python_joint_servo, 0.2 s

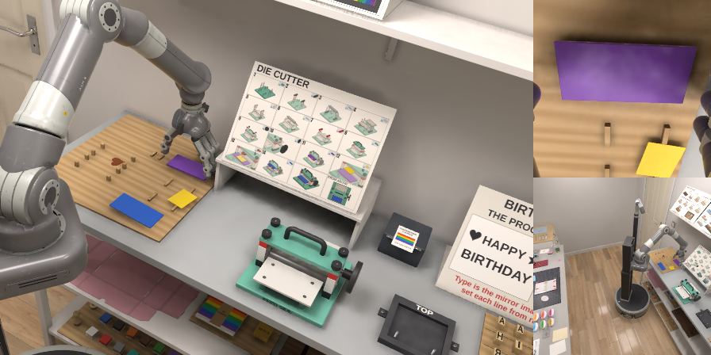R joints -51 45 -22 91 5 55 60, 552 346 62, 1 -1 -100, 60 -80 1, 151, tips 0 -88 176, 30 86 178, 0 86 178, -30 86 178. Torso joints 794. Camera 45 -854 1011, 45 66 -60, 88 -46 15
arm.servo_j([-0.888, 0.786, -0.377, 1.596, 0.088, 0.960, 1.050])
arm.gripper.move(0.151)
arm.move_thumb(0.000, -0.088, 0.176)
arm.move_index(0.030, 0.086, 0.178)
arm.move_middle(0.000, 0.086, 0.178)
arm.move_ring(-0.030, 0.086, 0.178)
torso.move(0.794)

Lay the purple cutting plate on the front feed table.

arm.servo_j([-0.876, 0.817, -0.364, 1.600, 0.114, 0.915, 1.052])
arm.gripper.move(0.152)
arm.move_thumb(0.000, -0.089, 0.176)
arm.move_index(0.030, 0.087, 0.178)
arm.move_middle(0.000, 0.087, 0.178)
arm.move_ring(-0.030, 0.087, 0.178)
